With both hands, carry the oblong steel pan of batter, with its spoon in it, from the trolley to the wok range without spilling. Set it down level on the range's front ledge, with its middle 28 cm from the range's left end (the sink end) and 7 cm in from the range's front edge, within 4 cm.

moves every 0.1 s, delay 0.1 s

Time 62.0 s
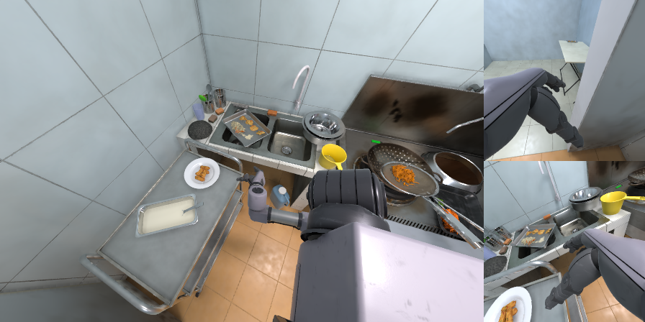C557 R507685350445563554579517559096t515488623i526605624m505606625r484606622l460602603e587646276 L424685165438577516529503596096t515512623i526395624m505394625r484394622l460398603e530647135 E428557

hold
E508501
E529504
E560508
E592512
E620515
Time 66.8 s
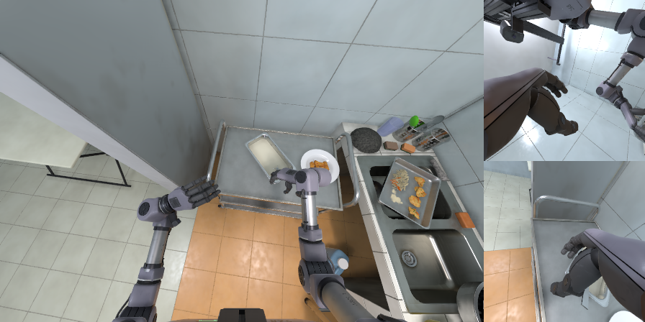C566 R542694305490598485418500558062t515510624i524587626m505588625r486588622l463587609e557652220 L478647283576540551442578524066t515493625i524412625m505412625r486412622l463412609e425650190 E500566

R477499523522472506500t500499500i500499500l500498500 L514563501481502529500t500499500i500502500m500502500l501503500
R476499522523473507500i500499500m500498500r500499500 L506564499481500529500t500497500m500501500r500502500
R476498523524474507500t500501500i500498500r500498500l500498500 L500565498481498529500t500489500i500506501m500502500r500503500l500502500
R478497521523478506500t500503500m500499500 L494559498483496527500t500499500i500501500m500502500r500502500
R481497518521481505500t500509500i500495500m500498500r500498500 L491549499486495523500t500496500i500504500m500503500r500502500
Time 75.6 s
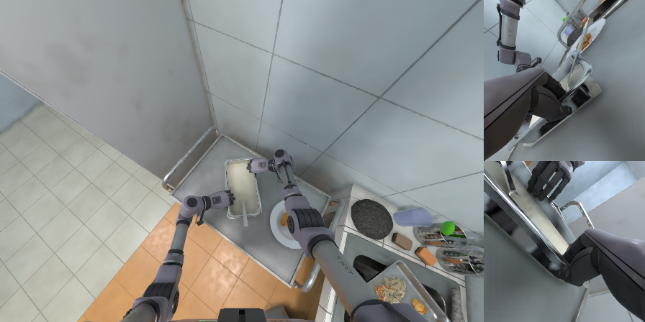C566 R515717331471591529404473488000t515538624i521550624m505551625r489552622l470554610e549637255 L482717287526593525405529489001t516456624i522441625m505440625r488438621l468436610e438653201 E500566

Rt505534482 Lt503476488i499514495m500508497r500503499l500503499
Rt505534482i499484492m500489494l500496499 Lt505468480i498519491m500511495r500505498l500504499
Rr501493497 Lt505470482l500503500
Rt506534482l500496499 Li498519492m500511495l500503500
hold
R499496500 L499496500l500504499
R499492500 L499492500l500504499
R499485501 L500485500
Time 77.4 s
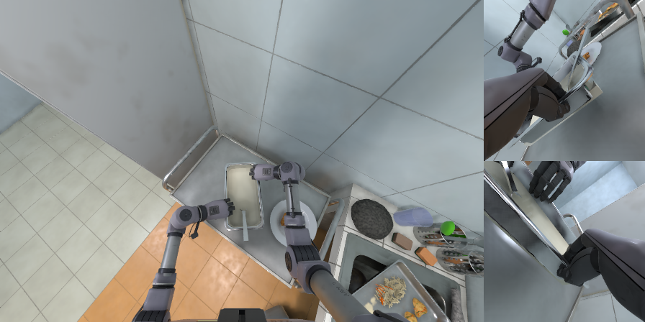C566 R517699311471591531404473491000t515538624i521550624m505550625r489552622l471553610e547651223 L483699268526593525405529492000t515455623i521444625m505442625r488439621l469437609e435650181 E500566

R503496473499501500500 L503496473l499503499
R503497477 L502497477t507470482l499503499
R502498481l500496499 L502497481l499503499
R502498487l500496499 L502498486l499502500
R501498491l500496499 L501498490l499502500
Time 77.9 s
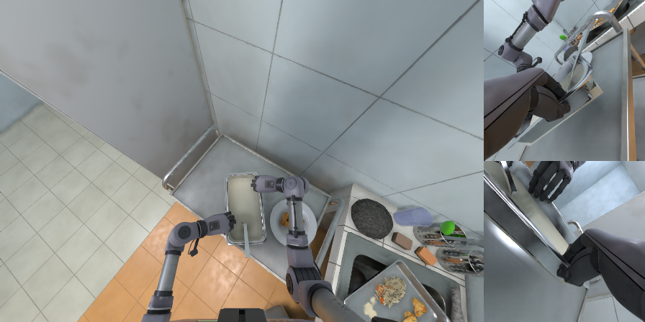C566 R518698299472591531404473492000t515538624i521550624m505550625r489552622l471553610e547653211 L484698256526593525405529492000t515455623i521444625m505442625r488439621l468436609e436646169 E500566

R501498495l500495498 L500498495l499502500
Rl500495498 Ll499503500
Rl499496499 Ll499503500
Rm500490494l499497499 L500498500l499503499
Rl499497499 Ll499504499
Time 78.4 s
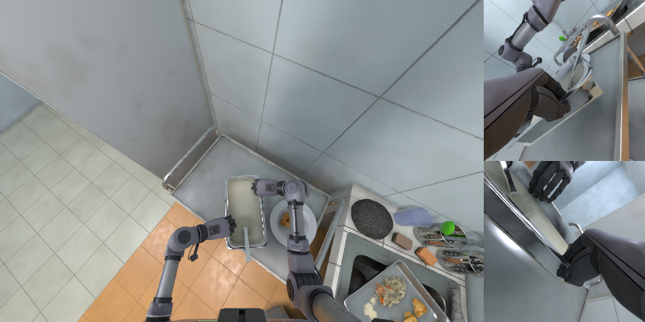C566 R519698297471591530404473491000t515538624i521550624m505550625r489551622l471553609e547653209 L484698254526593525405529492000t515455623i521444625m505442625r488439621l468436609e436645168 E500566

Rl499496499 Ll499503499 B500501501
Rl499496499 Lt506470483r500503499l499502500 B499502505
Rl499496499 Ll499502500 B499504510
Ri499485493l499496499 Ll499502500 B498505514
Rl499496499 Ll499503500 B498506518
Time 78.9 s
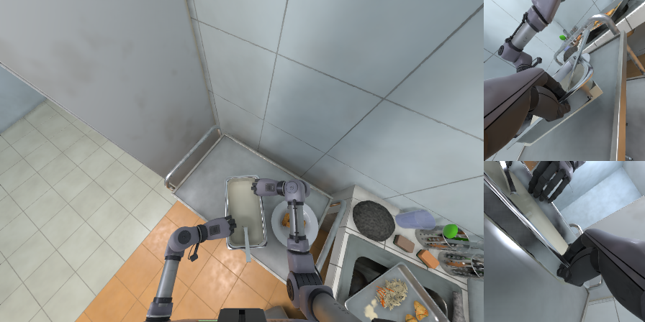C566 R519698297471591530404473491000t515538624i521550624m505550625r489551622l471553609e547653209 L484698254526593525405529492000t515455623i521444625m505442625r488439621l468436609e436645168 E500566

R500498500l499496499 Ll499503500 B497508522
Ri499485492l499496499 Ll499503499 B497510526
Rl499496499 Ll499504499 B497511530
Rl499496499 Ll499503499 B496512534
Rl499496499 Ll499502500 B495514539
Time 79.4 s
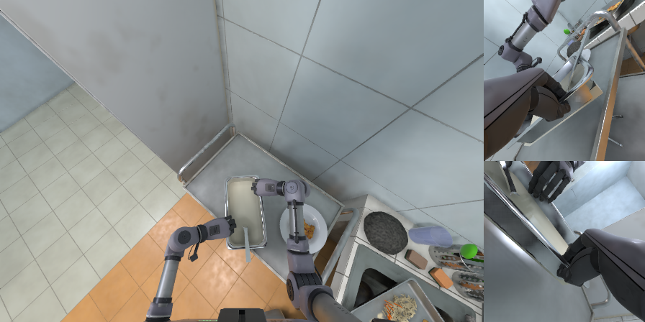C566 R519698297471591530404473491000t515538624i521550624m505550625r489551622l471553609e547653209 L484698254527593525405529492000t515455623i521444625m505442625r488439621l468436609e436645168 E500566

Rl499496499 Lt507470483l499502500 B495515542
Rl499496499 Ll499502500 B494516545
R501498501t506535482l499496499 Ll499503500 B494518549
Rl499496499 Ll499503500 B493519553
Rl499496499 Ll499503499 B493521557
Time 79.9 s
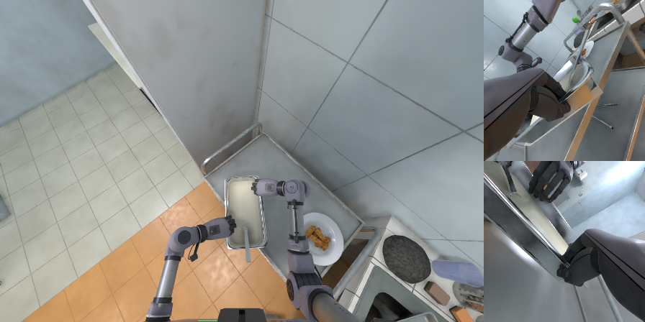C566 R519698297471591530404473491000t515538624i521550624m505550625r489551622l471553609e547653209 L484698254527593525405529492000t515455623i521444625m505442625r488439621l468436609e436645168 E500566

Rl499496499 Ll499504499 B492521559
Rl499496499 Ll499503499 B492522562
Rl499496499 Ll499502500 B492523564
Rl499496499 Ll499502500 B491525569
Rl499496499 Ll499502500 B491525570
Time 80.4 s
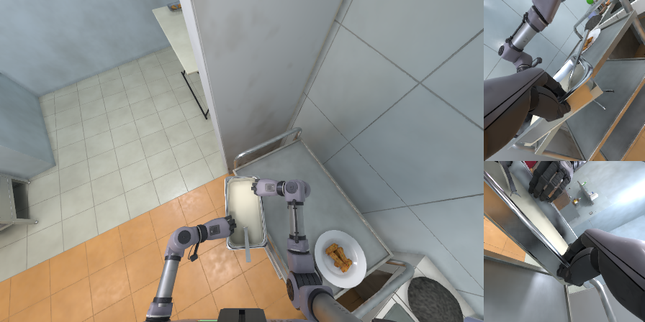C566 R519698297471591530404473491000t515538624i521550624m505550625r489551622l471553609e547653209 L484698254527593525405529492000t515455623i521444625m505442625r488439621l468436609e436645168 E500566

Rl499496499 Ll499503500 B490526572
Rl499496499 Ll499503500 B490527576
Rl499496499 Ll499503499 B489528579
Rl499496499 Ll499504499 B489528579
Rl499496499 Ll499503499 B489528579
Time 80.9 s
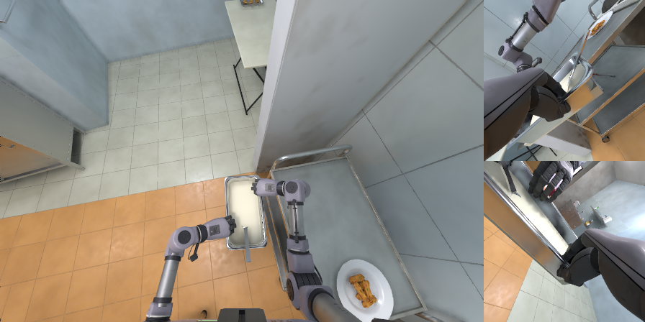C566 R518698297471591530404473491000t515538624i521550624m505550625r489551622l471553609e547653209 L484698254527593525405529492000t515455623i521444625m505442625r488439621l468436609e436645168 E500566

Rl499496499 Ll499502500 B489529582
Ri499486493l498496499 Lr500504499l499502500 B489530584
Rl498496498 Ll499502500 B488530585
Rl498495498 Lt507471483l499503500 B488530585
Rl498496499 Ll499503500 B488531587
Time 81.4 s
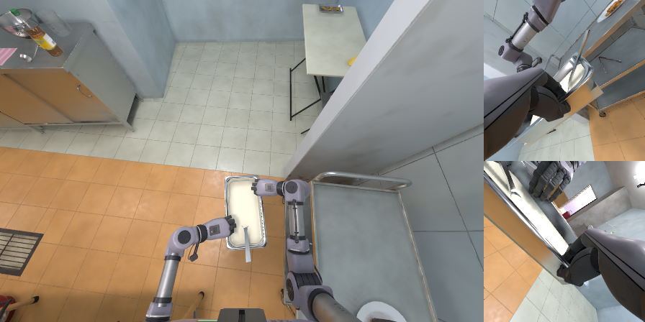C566 R519698297472591530404473491000t515538624i521550624m505550625r489551622l471553609e547653209 L484698254527593525405529492000t515455623i521444625m505442625r488439621l468436609e436645168 E500566

Rl498498499 Ll499503499 B488531586
Rl498497499 Ll499503499 B488531587
Rl498497499 Ll499503499 B488530587
Rt506534482l498498499 Ll498502500 B488531588
Rl498498499 Ll498501500 B488531586
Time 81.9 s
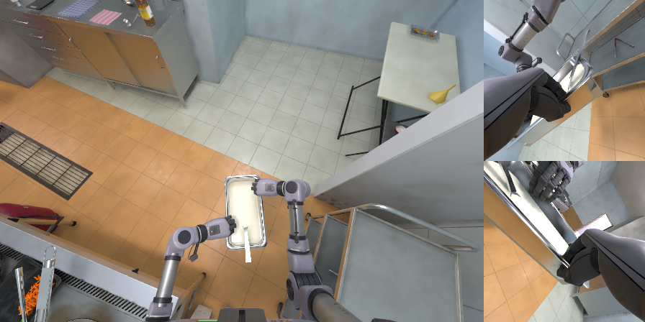C566 R519698297472591530404473491000t515538624i521550624m505550625r489551622l471553609e547653209 L484698254527593525405529492000t516455623i521444625m505442625r488439621l468436609e436645168 E500566

Rl498498499 Ll498502500 B488530585
Rl498499500 Ll499502500 B489529584
Rl498499500 Ll499502500 B489530585
Rl498499500 Ll499502500 B489530583
Rl498498499 Ll499503500 B489529582
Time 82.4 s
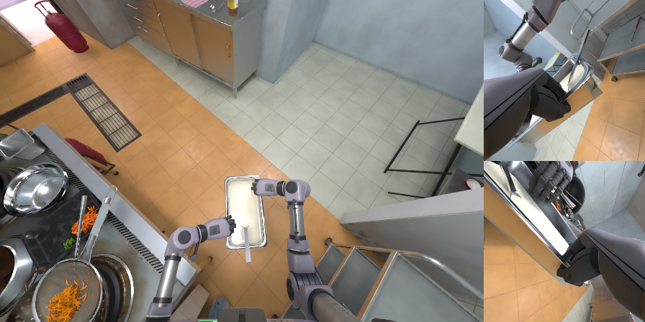C566 R518698297471591530404473492000t515538624i521550624m505550625r489552622l470554609e550653208 L484698254527593525405529492000t516455623i521444625m505442625r488439621l468436609e437645170 E500566

Rl498498500 Ll499503500 B489528578
Rl498499500 Ll499503499 B489527576
Rl498499500 Lt506471484l499504499 B490527575
Rl498498499 Lr500504498l499503499 B490527575
Rr501493497l498498499 Ll499502500 B491526573
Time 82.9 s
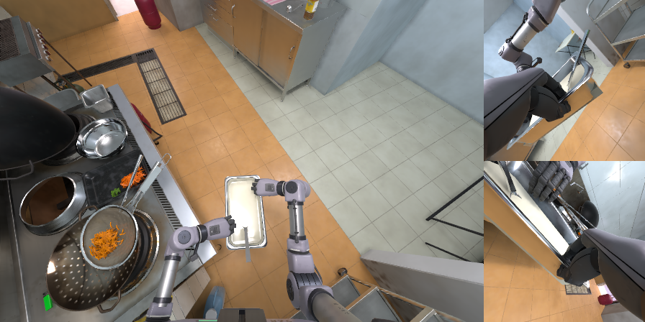C566 R519698297471591530404473492000t515538624i521550624m505550625r489552622l470554608e547653209 L484698254527593525405529492000t515455623i521444625m505442625r488440621l468436609e436645168 E500566

Rl498499500 Ll498502500 B491524568
Rl497500500 L502498500500499500500l498502500 B491523565
Rl498500500 Ll499502500 B492522562
Rl498499500 Ll499502500 B492522560
Rl498499500 Ll499503500 B493520556
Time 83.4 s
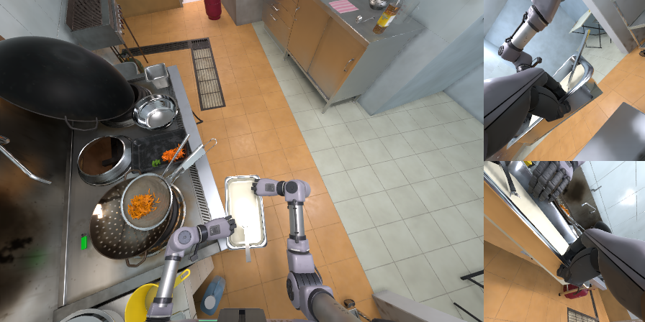C566 R519698297471591530404473492000t515538624i521550624m505551625r489552622l470554608e549653208 L484698254526593525405529492000t515455623i521444625m505442625r488440621l468436609e437645170 E500566

Rl498499500 Lr500503499l499503499 B493519554
Rr501492496l498499500 L500498500l499503499 B494518550
Rl498499500 Ll499503499 B494517547
Rl498499500 Lr500504499l498502500 B495516543
Rl498499500 Ll498501500 B495514539
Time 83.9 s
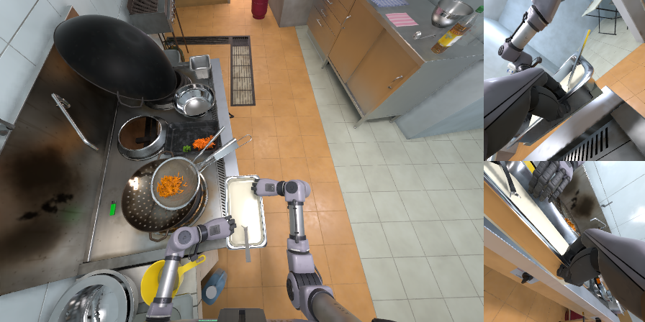C566 R519698297471591530404473492000t515538624i521550624m505550625r489551622l470554608e547653209 L484698254526593525405529492000t515455623i521444625m505442625r488439621l468436609e436645168 E500566

Rl498499500 Ll498501500 B496512535
Rm500489494l498499500 Ll498502500 B496511531
Rl498499500 Lm500511494l498502500 B497510528
Rl498499500 Ll498502500 B497508523
Rl498499500 Ll499503500 B498507519
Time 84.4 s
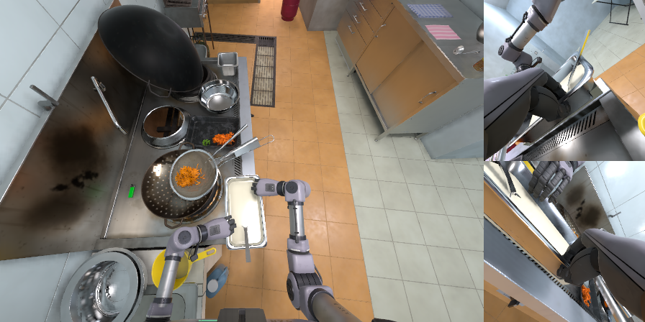C566 R519698297471591530404473492000t515538624i521550624m505550625r489551622l470554609e548653209 L484698254526593525405529492000t515455623i521444625m505442625r488440621l468436609e436645168 E500566

Rl498499500 Ll499503500 B499506515
Rl498499500 Ll499503500 B499504511
Rl498498500 Ll499503499 B499502506
Rl498498500 Ll499503499
Rl498498500 Ll499503499
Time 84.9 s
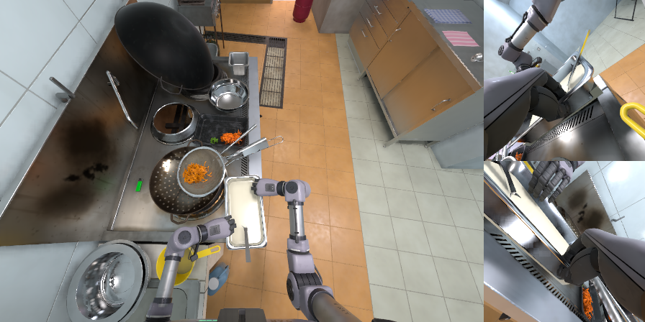C566 R519698297471591530404473492000t515538624i521550624m505550625r489551622l470554609e547653209 L484698254526593525405529492000t515455623i521444625m505442625r488440621l468436609e436645168 E500566

Rl498498499 Lr500505498l498502500
Rl498498499 Ll498502500
Rl498498499 Ll498502500
Rl498500500 Ll498502500
Rl498500500 Ll498502500
Rl498500500 Ll498502500
Rl498499500 Ll498503500
Rl498499500 Ll498503499
R501498501500500500500l498499500 L500498501l498503499
R502499504l498499500 L501499505l498503499
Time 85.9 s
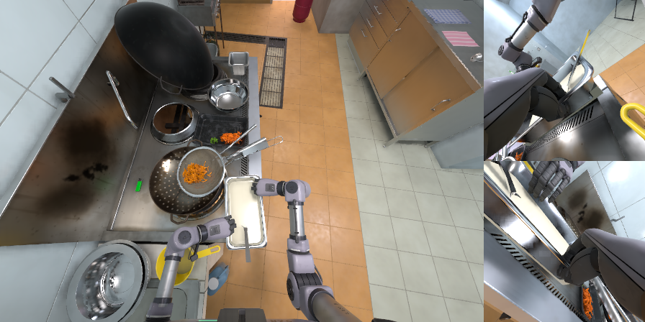C566 R519698297471591530404472491000t515538624i521550624m505550625r489551622l470554608e548653209 L484698254526593525405529492000t515455623i521444625m505442625r488440621l468436609e436645168 E500566

R504501509l498499500 L503501509l498501500
R505503515l498499500 L505503514l498501500
R507505518l498499500 L506505518l498501500
R508507522l498499500 L508506523l498502500
R510508525500501500500l498499500 L509508526500500500500l498502500
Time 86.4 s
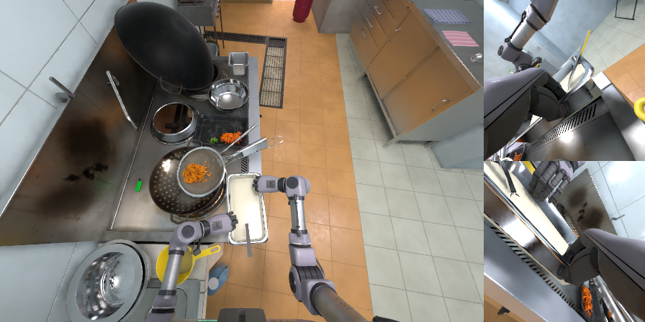C566 R521701304471591530404472491000t515538624i521550624m505550625r489551622l470554608e551652217 L487701261526593525405529492000t515455623i521444625m505442625r488440621l468436609e440649176 E500566

R511508527500502500500l498499500 L509508528l498502500
R511509526l498499500 L508509528500501500500r500504499l498502500
R511511524500503500500l498499500 L507510528500502500500l498502500
R512511524500504500500l498499500 L507510528500502499500l498502500
R512511522500504500500l498499500 L506511526500502499500l498502500
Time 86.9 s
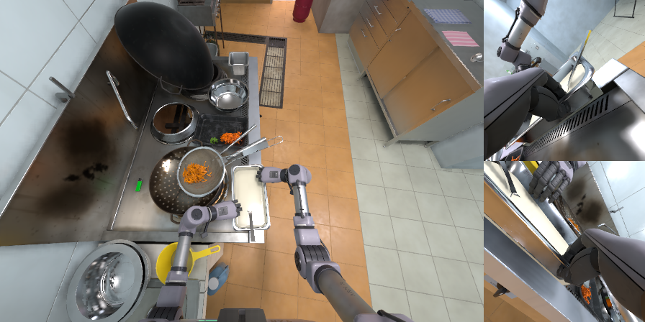C566 R527708317472591531404472494000t515538624i521550624m505550625r489551622l470554609e557649232 L491708276527593524404529495000t515455623i521444625m505442625r488440621l468436609e445653193 E500566

R511512519500504499500l498499500 L505512524500503500500r500505498l498502500
R508512515500504499500l498499500 L503512519500503500500l498503500
R506511510500503500500l498499500 L502510514l498503500
R504509506500502500500l498498500 L501509508500501500500l498503500
R503507503l498499500 L501507504l498503499
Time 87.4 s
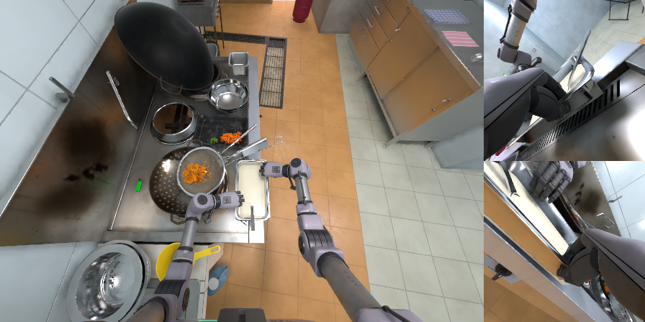C566 R532715326473591533404472499000t515538624i521550624m505550625r489551622l470554609e559645241 L494715286528593522404529500000t515455623i521444625m505442625r488440621l468436609e446654205 E500566

R502506502l498498500 L500505503t507471484l498503499
R501505502l498498499 L500504502l498503499
R500504502l498498499 L500504501l498501500
R500503501500501500500l498498500 L500505500l498501500
R500503500l498500500 L500505499500499500500l498501500
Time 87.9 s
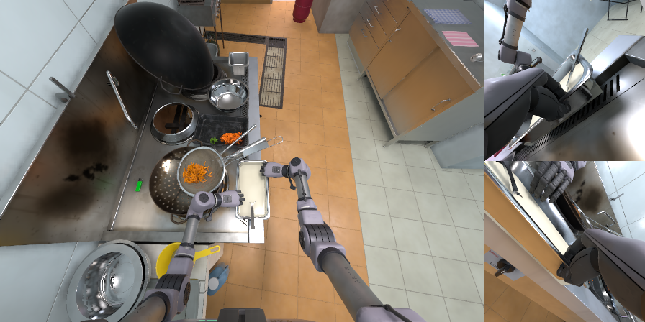C566 R532718326474591533404473499000t515538623i521550624m505550625r489551622l471554608e559644243 L494718287528593522404529501000t516455623i521444624m505442625r488440621l469437609e446653207 E500566

Rl498499500 Ll498501500
R500503500499501500500l498498499 Ll498501500
Rm500489493l498498500 Ll498502500
Rl498499500 Ll498502500
R500497500500500500500l498499500 L500498500500499500500t506472485l498502500
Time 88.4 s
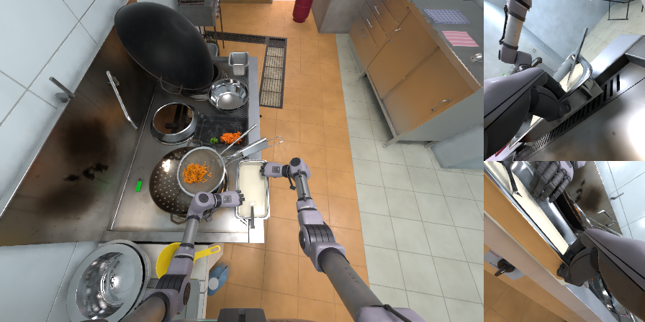C566 R532718326474591533404473500000t515538623i521550624m505550625r489551622l470554609e559644243 L494718287529593523404529501000t516455623i521444624m505442625r488440621l468436609e446654207 E500566

Rl498498500 Ll498502500
Rl498498500 Lt506472484l498502500
R500498501l498498500 Ll498502500
R500497500500500500500l498498499 L500498501l498502500
Rl498498499 Ll498502500
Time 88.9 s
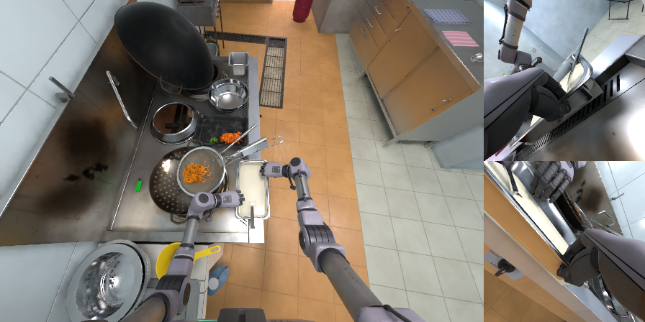C566 R532718326474591532404473499000t515538623i521550624m505550625r489551622l471554609e559644243 L494718287528593523404529500000t516455623i521444624m505442625r488440621l469437609e446654207 E500566

R500498501l498498500 Ll498502500
Rm500489494l498500500 Ll498503500
Rl498499500 Ll498503499
Rl498498500 Ll498503499
R501497500500500500500l498499500 Ll498503499
Rl498498500 Ll498501500
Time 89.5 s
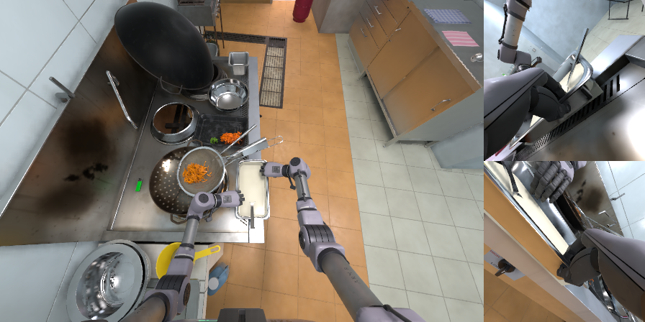C566 R532717326474591532404473499000t515538624i521550624m505550625r489551622l471553609e559644243 L494718287528593523404529500000t516455623i521444624m505442625r488440621l469437609e446654207 E500566

R500498501l498498499 Ll498501500
Rl498498499 Ll498501500
R500498501l498498500 Ll498502500
Rl498500500 L500498501l498502500
R500501501t505528488i499488495m500491495r500493497l498500500 L500500501500500500500t505477489i499514494m500508496r500504499l498501500
